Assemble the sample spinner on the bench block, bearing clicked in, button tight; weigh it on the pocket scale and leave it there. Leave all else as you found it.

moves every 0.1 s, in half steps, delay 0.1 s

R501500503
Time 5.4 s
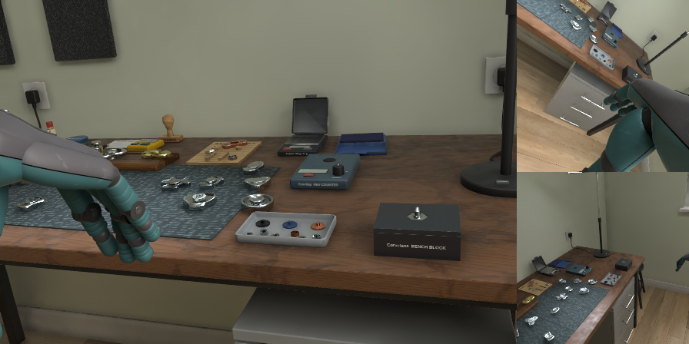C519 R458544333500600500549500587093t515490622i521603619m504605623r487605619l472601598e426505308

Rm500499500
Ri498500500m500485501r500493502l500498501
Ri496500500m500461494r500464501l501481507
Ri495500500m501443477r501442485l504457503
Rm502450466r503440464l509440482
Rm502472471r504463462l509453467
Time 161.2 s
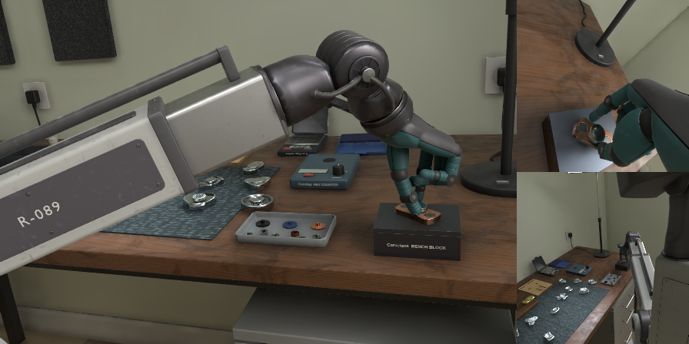C519 R546570418500600500591500542000t499533622i531562622m507535583r492530577l483531566e499527398

Rt510513498i493488497m500501502
Rt511509499i495493498r500500501
hold
Rt510509497i495495498
Rt511509497i495495498r499500501
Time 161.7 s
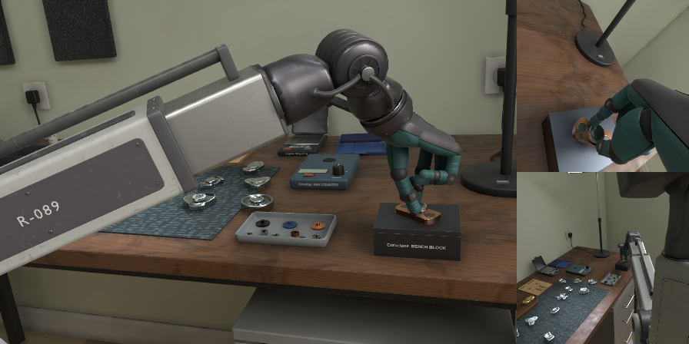C519 R546570418500600500591500542000t503534623i527556621m507536584r492531578l483531568e499527398

Rt511509496i495497498
Rt512508497i495498499m499500501l500501501
Rt511507497i495497499
Rt511506498i496496499
Rm500500501
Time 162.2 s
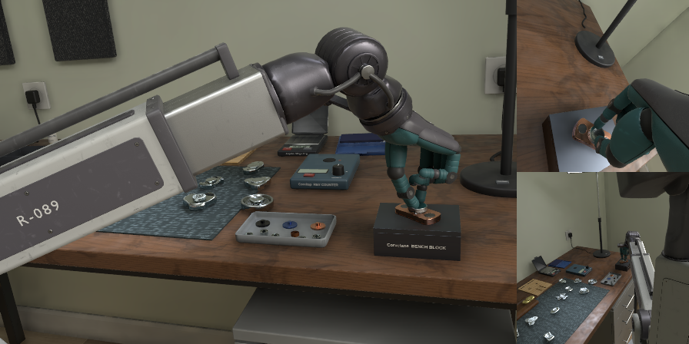C519 R546569419500600500591500542000t508537621i520557621m506536585r491531579l483532568e499527398

Rt507505498i499497499
Rt506497500i498505500
Rt506491501i498512501
Rt506490502
Rt504491502
hold
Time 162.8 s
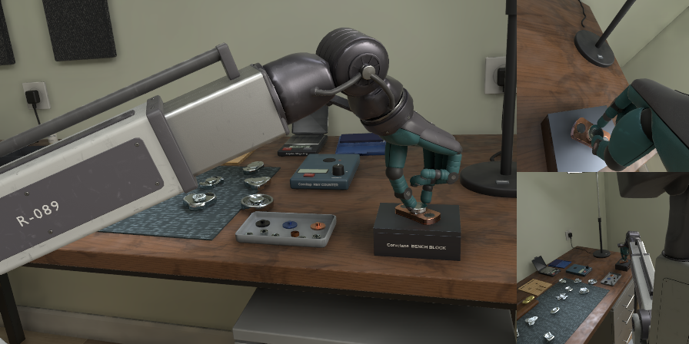C519 R546569418500600500591500542002t513534620i516566622m506536586r491531579l483532569e500527398

Rt502493502i501502500
Rt500499500i500500501
Rt501497501
Rt502493503i499500501r500500499l499500502
Rt503492503m500500501
Rt503490503
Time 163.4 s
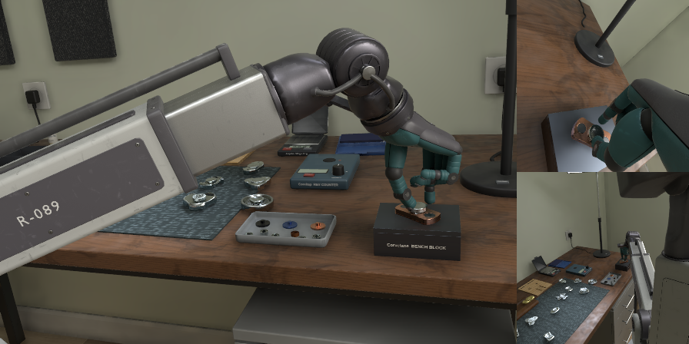C519 R546570418500600500591500542004t513533619i515569623m506536586r491531579l483532569e500527398

Rt504489503
Rt504488504
R499502502t501495502
Rt499501500
Rt499503499
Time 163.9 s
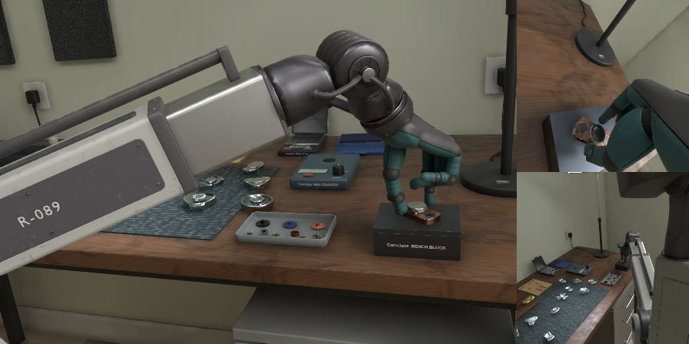C519 R546570418500600500591500542016t516522623i515570623m506536587r491531579l482532570e499527398

Rt499503499
Rt499504499i500495499
Rt500506500i501493499
Rt500505500i501495500
Rt500504500i500504501
Rt500503499i500501500m500500499r500500499
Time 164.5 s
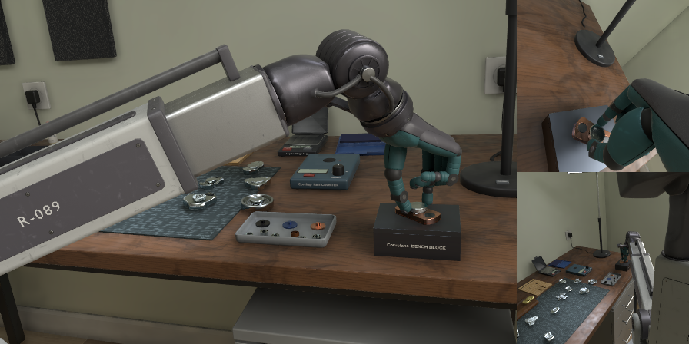C519 R546570418500600500591500542008t515528622i516565623m506536587r491531579l482532570e499527398

Rt500507497i500495499m500499497r501499497l501500498
Rt501510496i501491498m500498496r501499496l502499496
Rm500498496r500499496
Rt501506499i501496500m500498496r500499496l501499496
Rm500498496r500499496l501499496
Rm501499496r500499496
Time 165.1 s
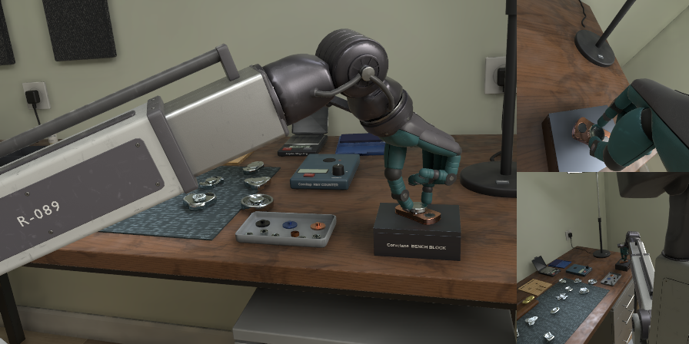C519 R546570418500600500591500542003t515532621i516564622m506534583r492530575l483531566e499527398

Rm501499496r500499496l500500498
Ri500496499m500500497r500500496
Rm500500498
Rm500501498r500500497
hold
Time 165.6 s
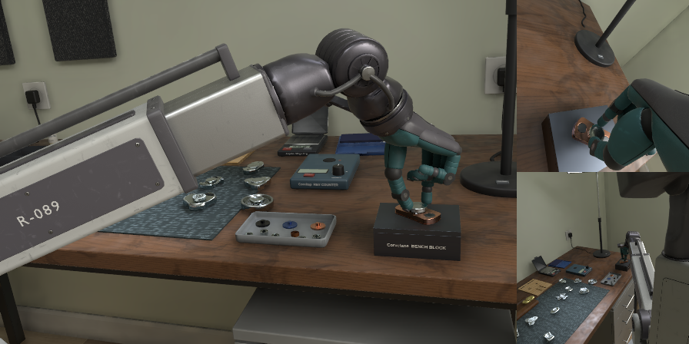C519 R546570418500600500591500542002t515531621i516564622m507533577r492529570l483530561e499527398

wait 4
Rt501509497i501491498m500500501r500500501l500500501
Rt500499500i500501500m500501503r500501503l500500502
Rt500495500i501505500m500501504r500501504l500501503
Rt495496500i504505500m500501504r500501504l500501504
Rt490499500i509501500m500501504r500501503
Rt486505500i512496500r500501503l500500503
Rt488507500i511493500m500501503
